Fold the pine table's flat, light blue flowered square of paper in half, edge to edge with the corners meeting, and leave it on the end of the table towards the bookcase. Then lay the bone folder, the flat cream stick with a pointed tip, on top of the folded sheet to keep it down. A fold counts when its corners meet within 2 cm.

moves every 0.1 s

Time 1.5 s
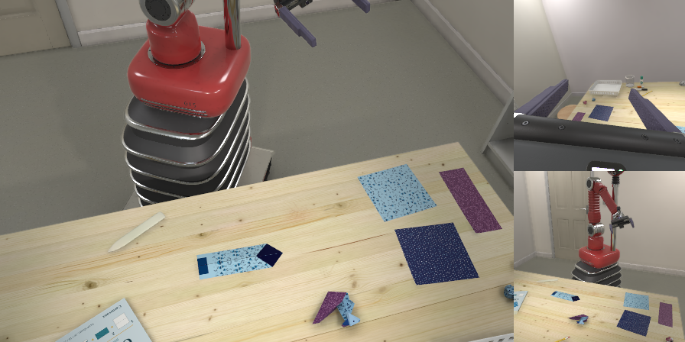C550 R544641468552512415417530454128

R500499500
R503505498501500501500
R509514494502501502500
R516526489503501504500
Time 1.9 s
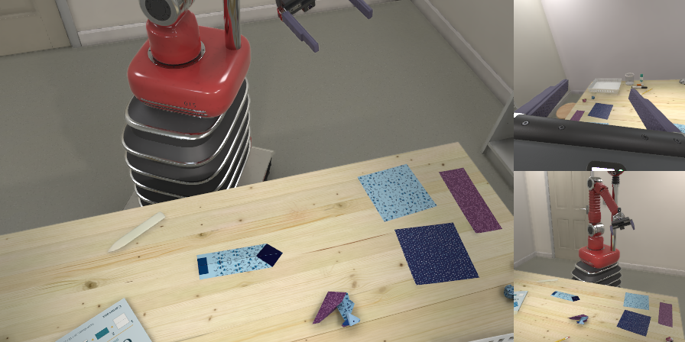C550 R547645467551515415416529455128

R522537485504501506500
R526543483505501508500
R527545482505502508500
R526545482505502507500
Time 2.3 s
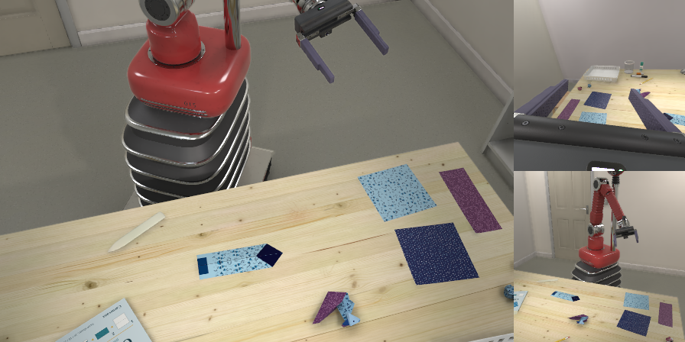C550 R557664459546526415412522459128

R526545482505502507500
R526544482505501508500
R526544483505501508500
R526544483505501507500
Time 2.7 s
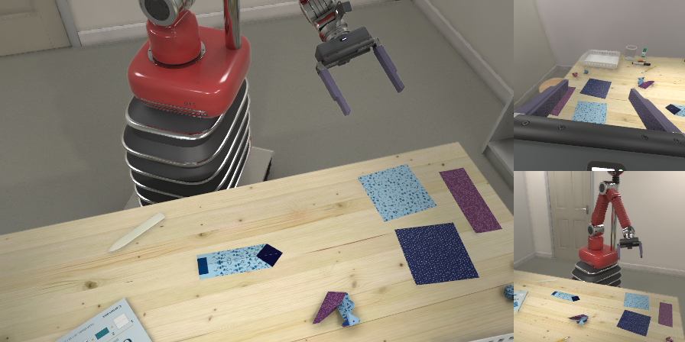C550 R568683452541537417409515462128

R526544483505502507500
R526544482505502507500
R526544483506501507500
R525543483506501507500
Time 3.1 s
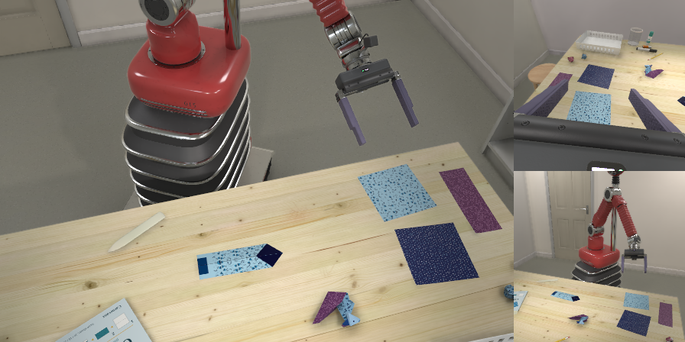C550 R578700445535546418407509465128

R525543483505501507500
R524544482504501507500
R523544481504501506500
R519541481504501504500
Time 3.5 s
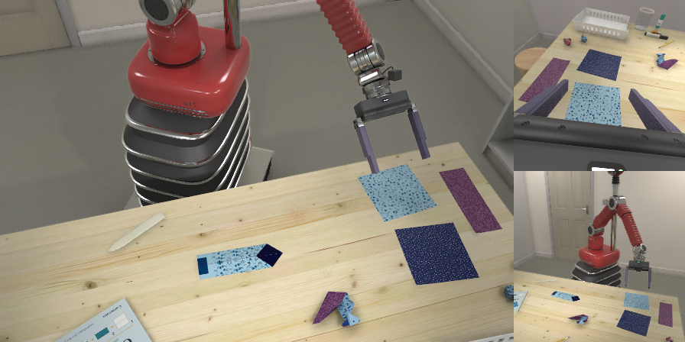C550 R589721436527556422405502468128

R514535483502500503500
R509526486501500502500
R506518489
R504510493
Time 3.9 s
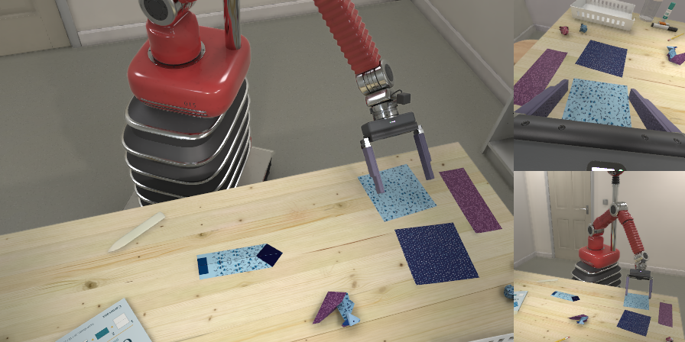C550 R593732430525558422405500469128

R501504497
hold
hold
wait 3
R500498501
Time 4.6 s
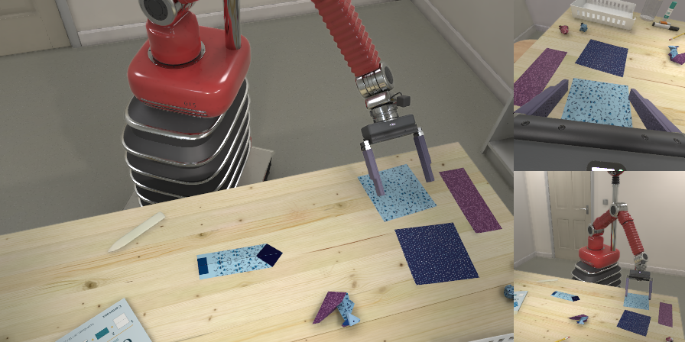C550 R593733430526558422405500468128

hold
R500498500
hold
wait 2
R499501501
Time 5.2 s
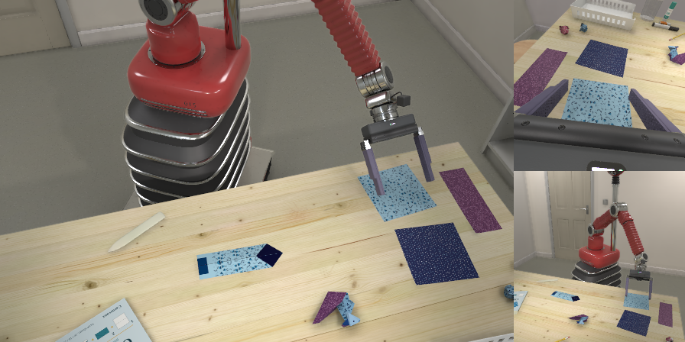C550 R593733430526558422405500468128

R498503501
R497505501
R497505501
R497505501
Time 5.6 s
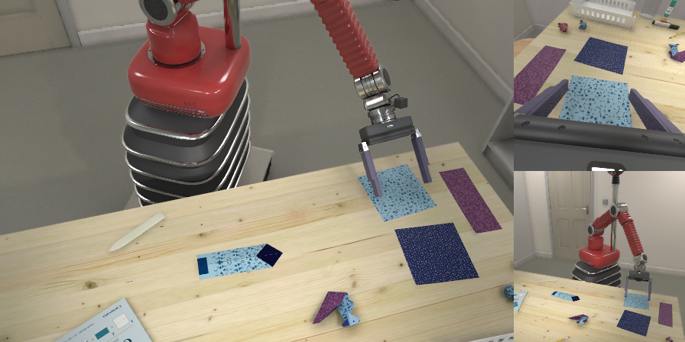C550 R592735431526558422405500468128

R498504501
R499504500
R500505500
R500505500
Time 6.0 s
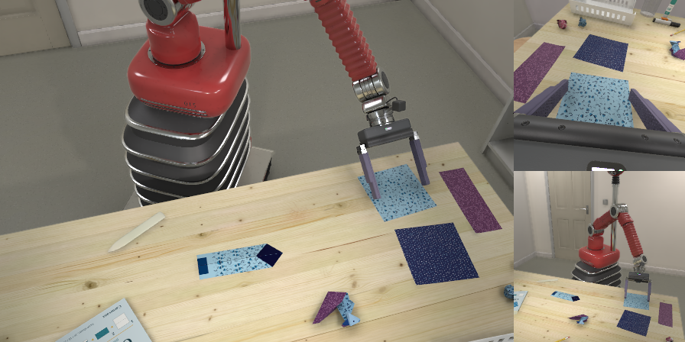C550 R591737431526558422405500468128

R500504500
R500504500
R500505500
R500505500
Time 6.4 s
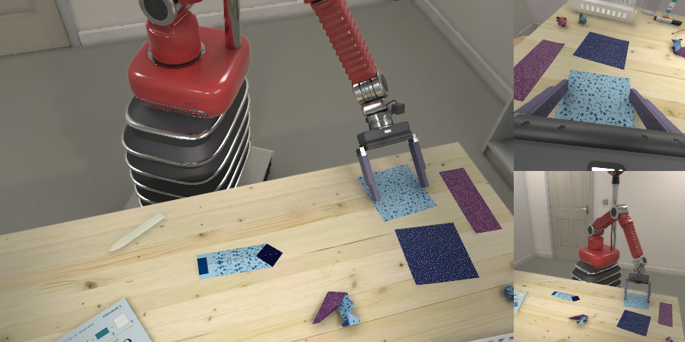C550 R591740431526558422405500469128

R500505500
R500505500
R500499500
hold
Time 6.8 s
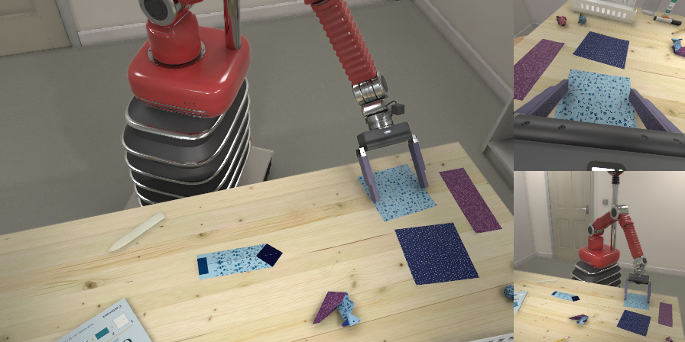C550 R591740431526557422405500469128

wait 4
R500501500
R500502500
hold
hold
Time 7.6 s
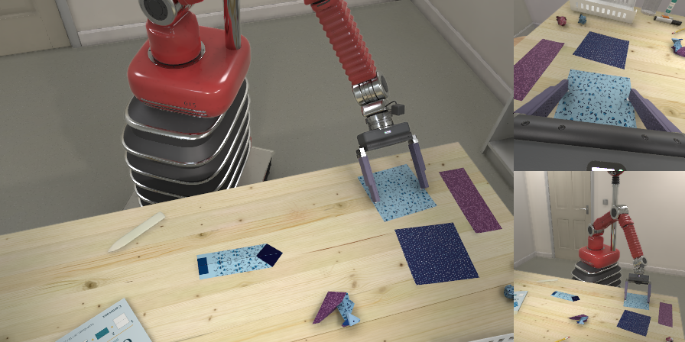C550 R591740431526557422405500469128

hold
R500503501501500500490
R500504500501500500490
R500504500501500500490
hold
R500504500501499500490
R499504501501499500490
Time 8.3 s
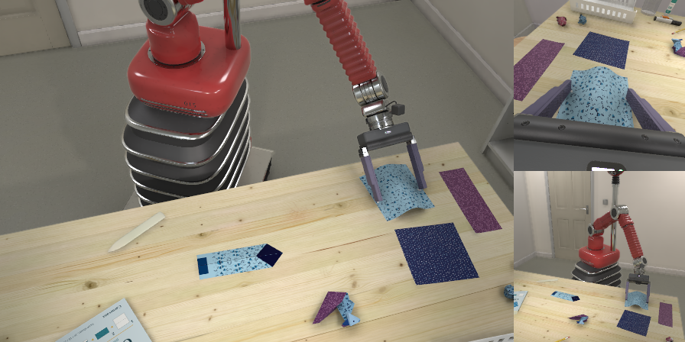C550 R591740431526557422405500469116

R499504501501500500490
R499503501501500500490
R500500501501500500490
R500496500501500500490
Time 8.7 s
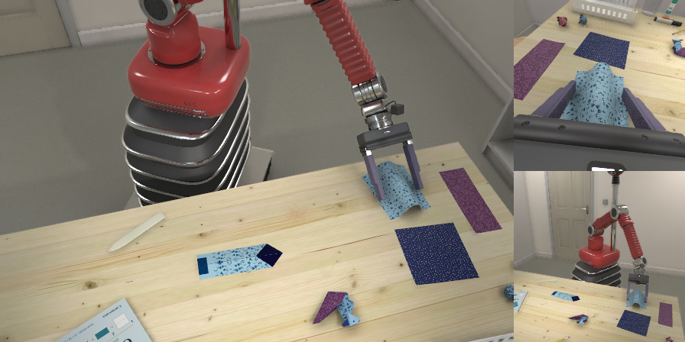C550 R591740431526557422405500468097

R500493500501500500490
R500492500501500500490
R500495500501500500490
R500497500500500500490
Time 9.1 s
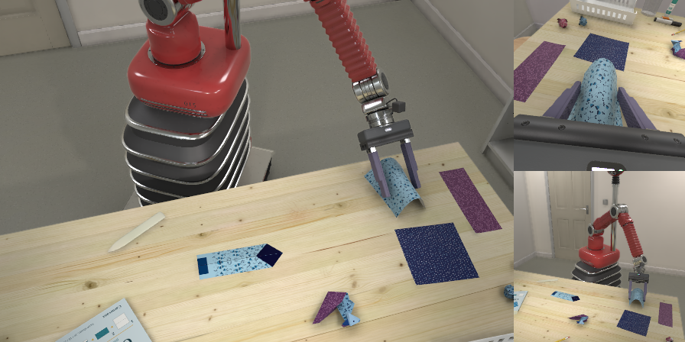C550 R591738431526558423405500468077

R500498500500500500490
R500499500500500500490
R500499500500500500490
R500499500500500500490
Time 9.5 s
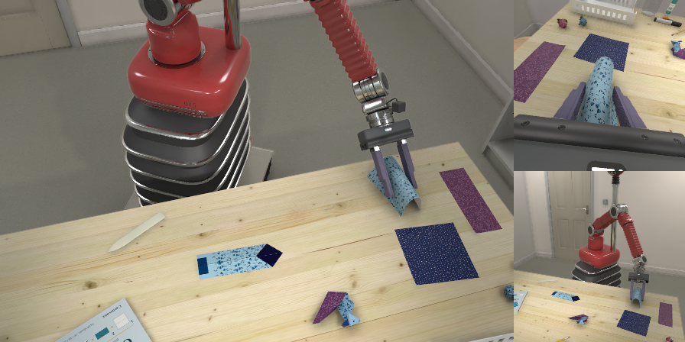C550 R591738431526558423405500468057

R500499500500500500490
R500499500500500500490
R500499500500500500490
R500499500500500500490
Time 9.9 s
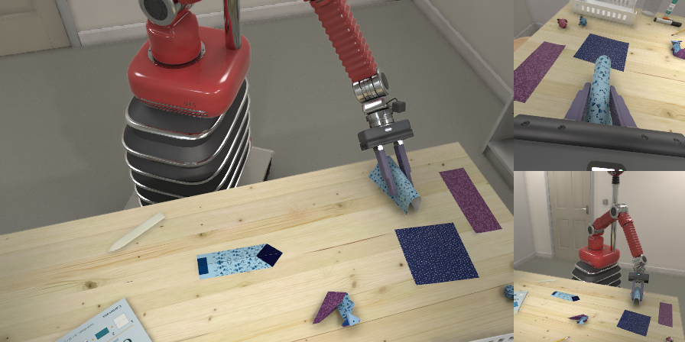C550 R591738431526558423405500468037

R500499500500500500490
R500499501500500500490
R500499501500500500490
R500499500500500500490
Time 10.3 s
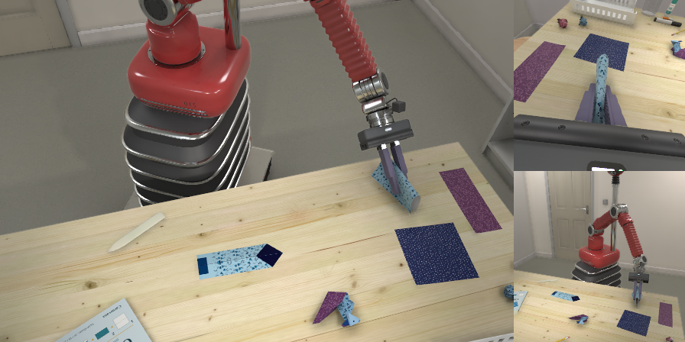C550 R591738431526558423405500468017

R500499500500500500491
hold
R500499500500500500495
hold
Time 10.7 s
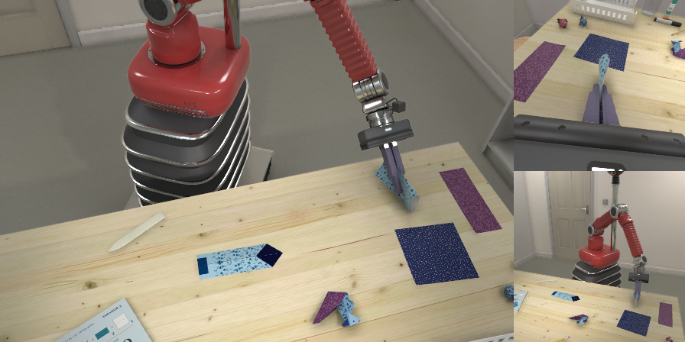C550 R591738431526558423405500468002

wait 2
R499499500500500500540
R500499500500500500540
R500499500500500500540
R500499500500500500540
R500499500500500500540
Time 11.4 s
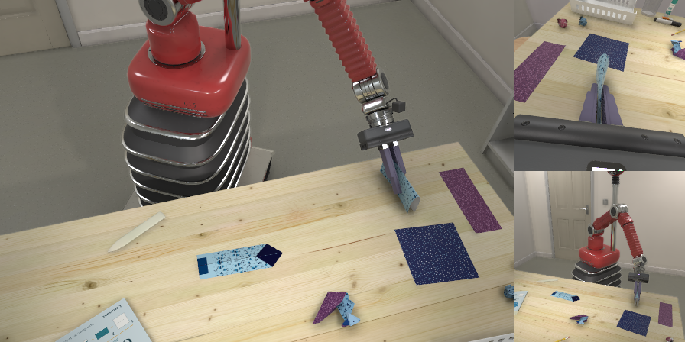C550 R591738431526558423405500468014

R500499500500500500536
hold
hold
hold
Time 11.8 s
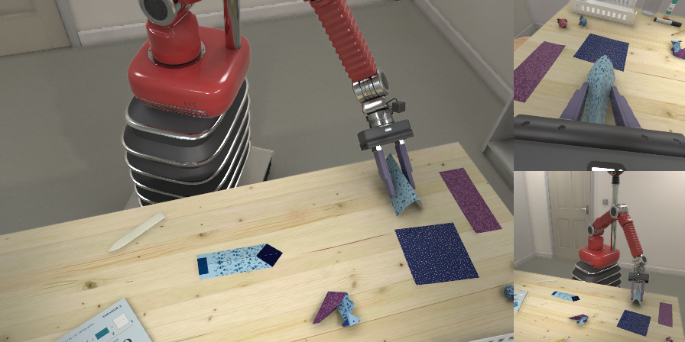C550 R591738431526558423405500468050

hold
R500496500
R501490498
R502485494
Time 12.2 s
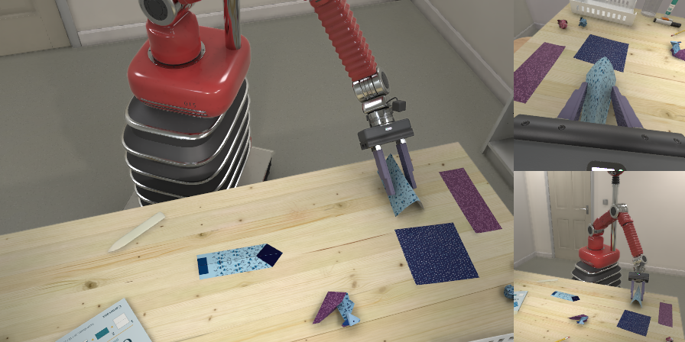C550 R591736430526558423405500468050

R504484488
R505488485
R505492484
R504496488
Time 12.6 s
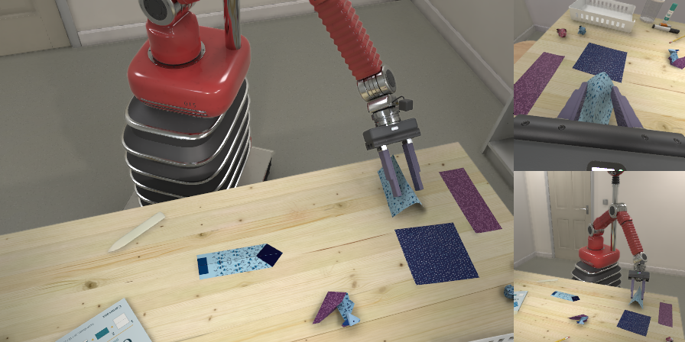C550 R593732426526558423405500468050

hold
R501499499
hold
hold
R500498500500500500460
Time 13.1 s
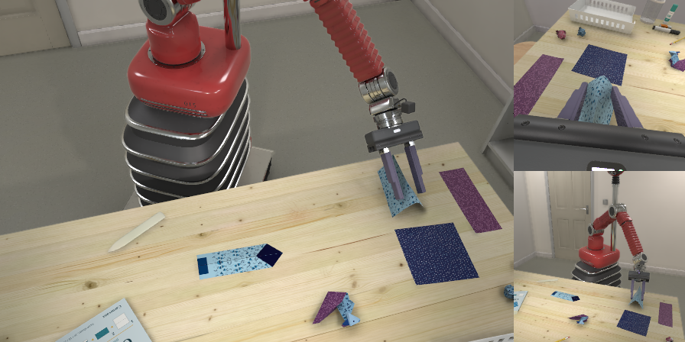C550 R594731423526558423405500468050

R500498500500500500460
R500499500500500500460
hold
hold
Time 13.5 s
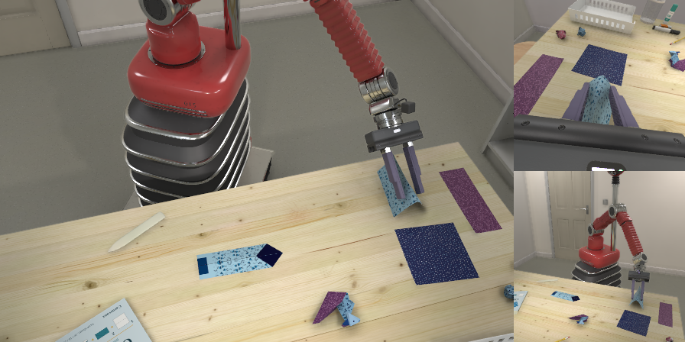C550 R594731423526558423405500468037

R500498500500500500490
R500499500500500500490
R500499500500500500490
R500499500500500500490
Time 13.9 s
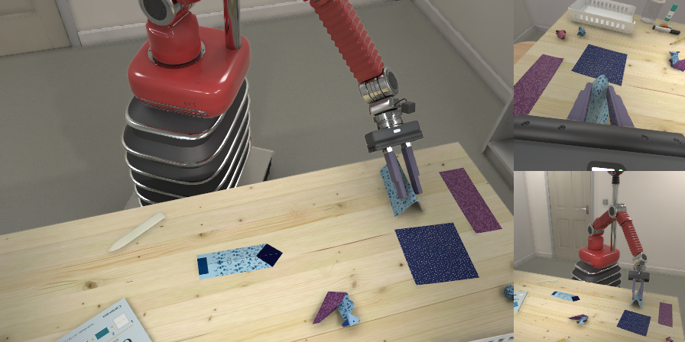C550 R594731423526558423405500468032

hold
hold
R500499500500500500490
R500499500500500500490
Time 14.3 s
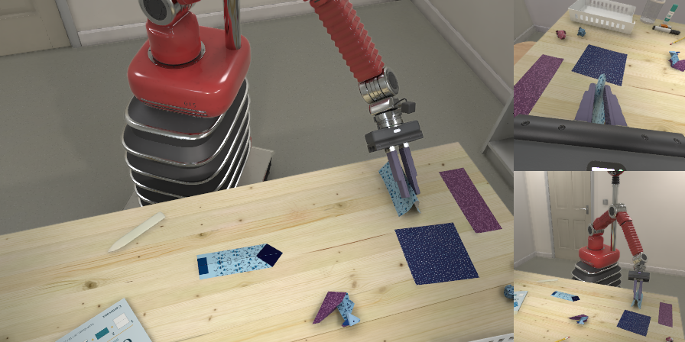C550 R594731423526558423405500468014

R500499500500500500491
R500499500500500500494
hold
hold
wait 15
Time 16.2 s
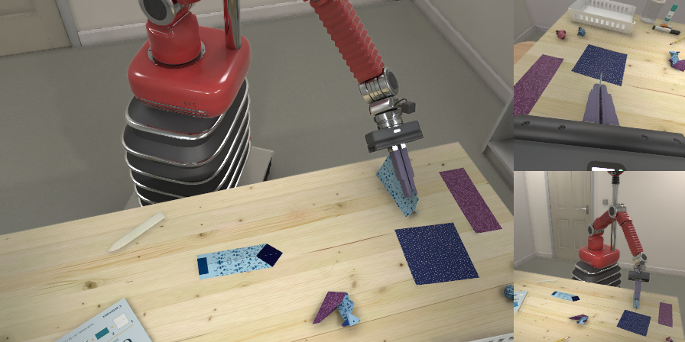C550 R594731423526558423405500468002

hold
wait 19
R500493501498500505500
R501488501496500510500
R503487501495500514500
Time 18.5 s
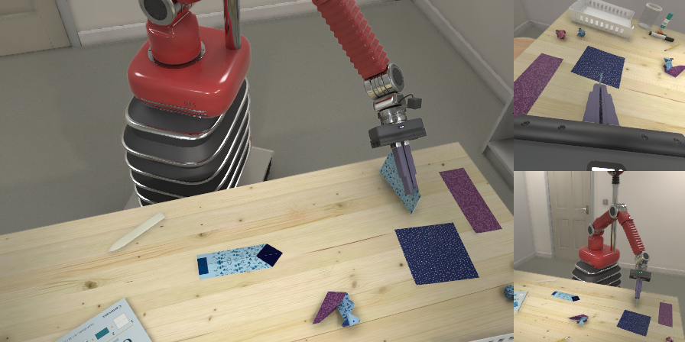C550 R594728423521557421406490468002

R503490501494501517500
R504494502494500518500
R505499502494500518500
R506503502494500518500
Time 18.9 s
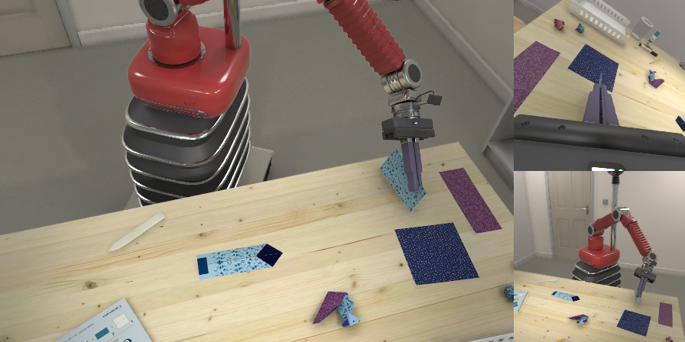C550 R596727424506554416412464470002

R507506503493500518500
R509510503493500518500
R511513504494500517500
R509513504495500513500
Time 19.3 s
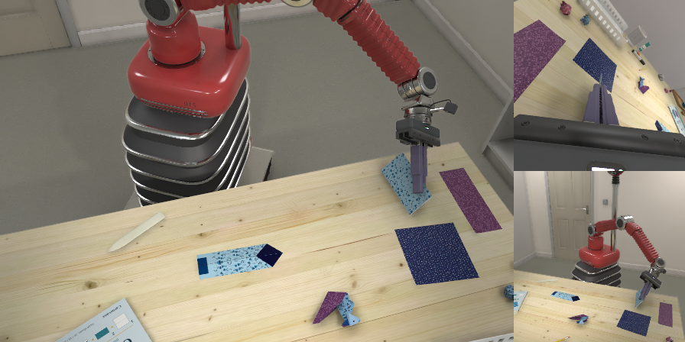C550 R600732425493547412424440474002

R508510504497500508500
R504505501498500504500
R501501500499500501500
hold
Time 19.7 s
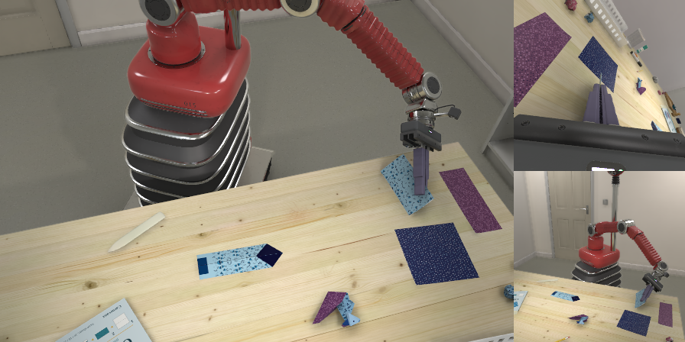C550 R601734426491544411428435476002

hold
R500499500500500500540
hold
hold
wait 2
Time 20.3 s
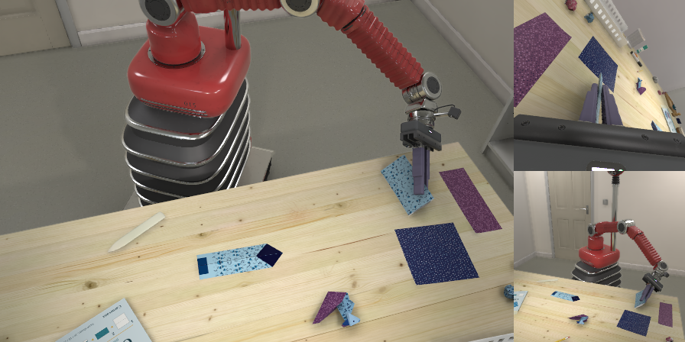C550 R601734426491544411428435476014

hold
hold
hold
hold
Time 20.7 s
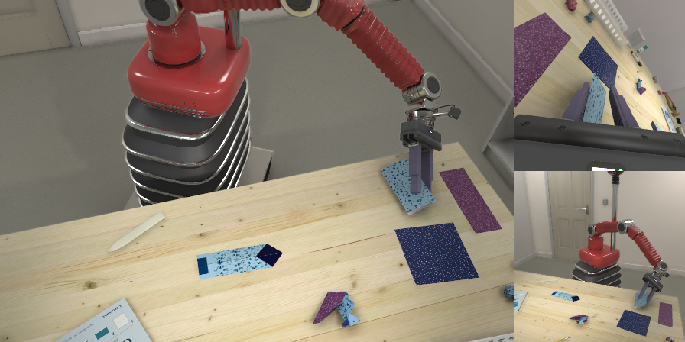C550 R601734426491544411428435476042

hold
R501498500500500499500
R509495503501500496500
R518492506503500493500
R525487509504500488500
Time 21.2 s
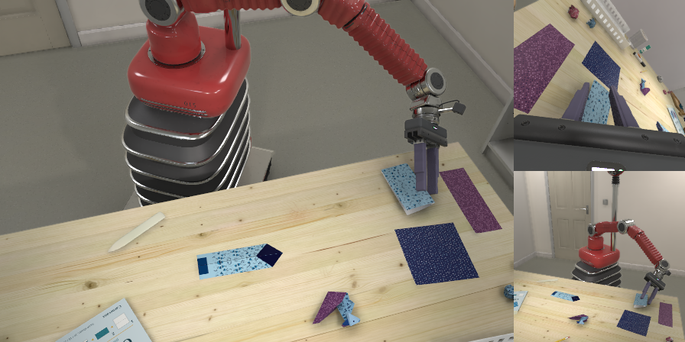C550 R606732427494547412423442474042

R526482509506500484500
R520479507506500482500
R512478504506500481500
R500479502506501481500
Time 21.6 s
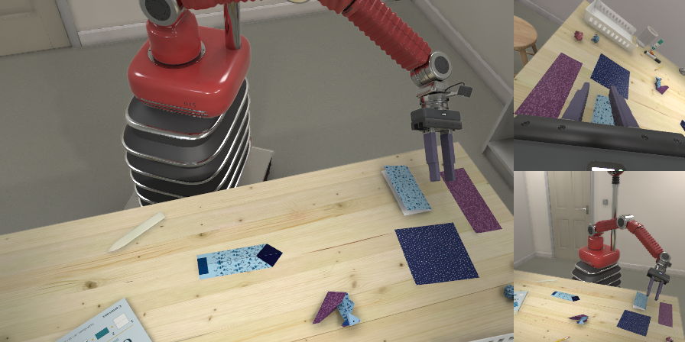C550 R614724430507554416410466471042

R489478499506502482500
R471483495505505485500
R454488492503508489500
R445494491502510494500
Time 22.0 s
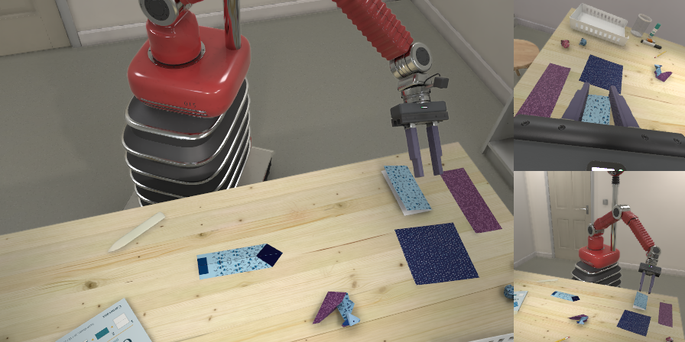C550 R599718428511556418404486477042

R442498490501510498500
R442500491500510499500
R442500490500511499500
R442500490500511500500
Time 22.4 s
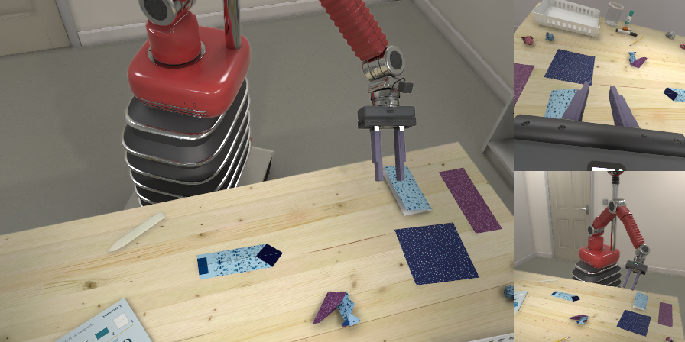C550 R575718424501557418401489492042

R442501490500511500500
R442501491500511500500
R442500491500511499500
R442500491500510499500
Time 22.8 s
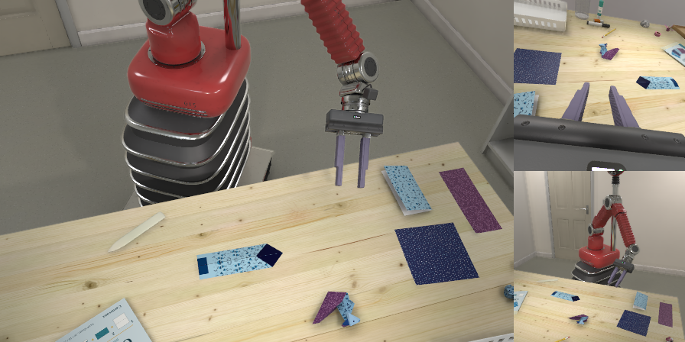C550 R551719420490557418401491506042

R442501491500510499500
R442500490500511500500
R443500491501511500500
R443501492501510499500
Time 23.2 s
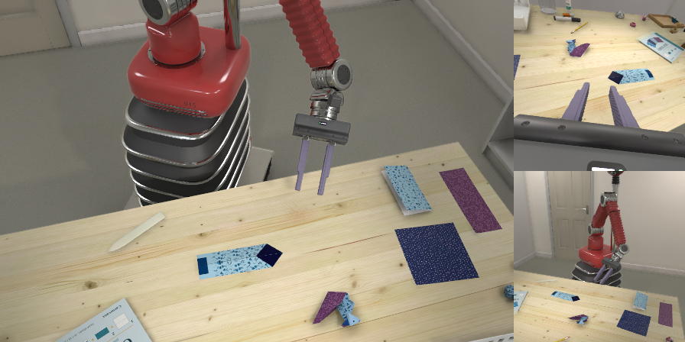C550 R529719417480557420402491519042

R443501492500510499500
R442500491500511499500
R442500491500511499500
R443500492500510499500
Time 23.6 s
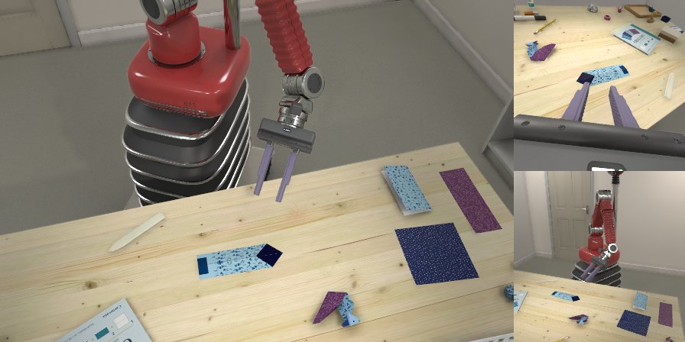C550 R502720413468558425406494535042

R443501492500510499500
R443500492500510499500
R442500492500511499500
R443500492500511499500
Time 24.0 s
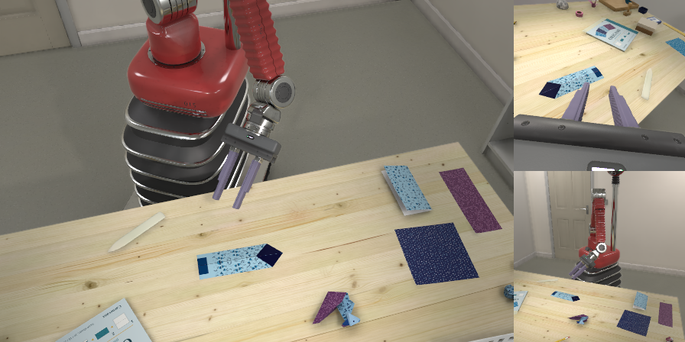C550 R478721409459559430412496548042

R443500492500510499500
R443500492499510499500
R443500492499510499500
R443501492500510499500
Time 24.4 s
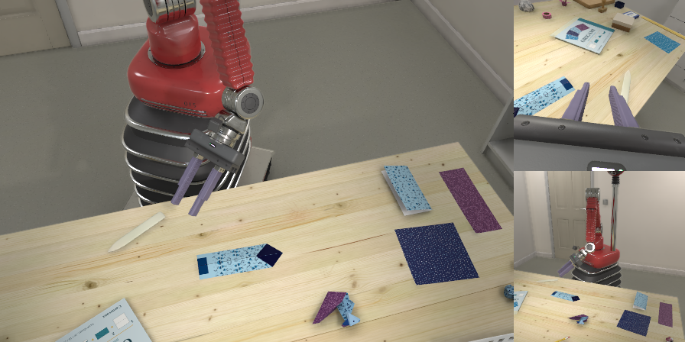C550 R454721406451560437420498560042

R443501492500510499500
R444505493500510499500
R447510493500510498500
R458517494500508499500
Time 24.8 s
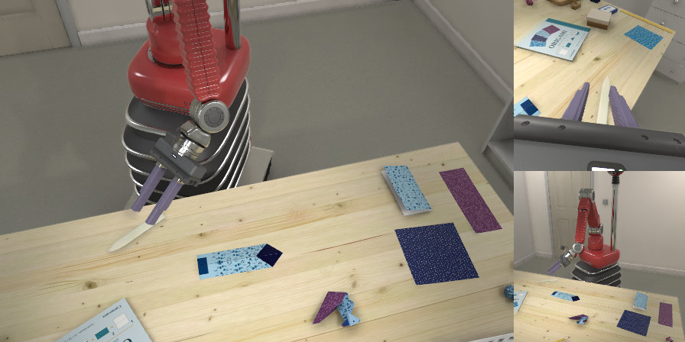C550 R433724403445561443428499570042

R470523496500505500500
R484524499500503500500
R494519500
R499510500
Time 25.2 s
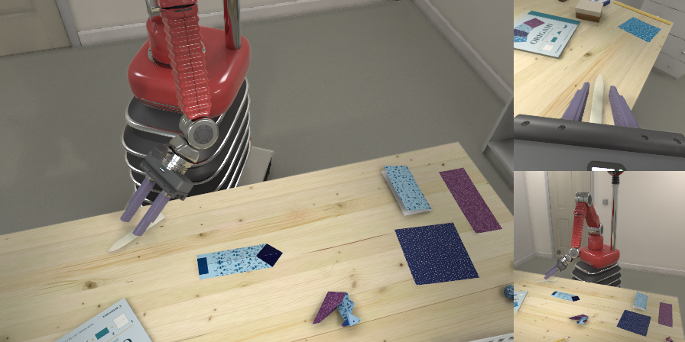C550 R425734402442561447432500573042

R500503500
hold
hold
R502504502
R502509503
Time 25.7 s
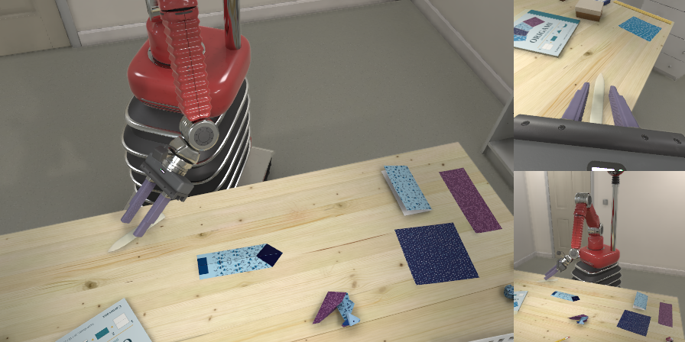C550 R425735402442561446432500573042

R501511503
R501509501
R501507500
R500505500
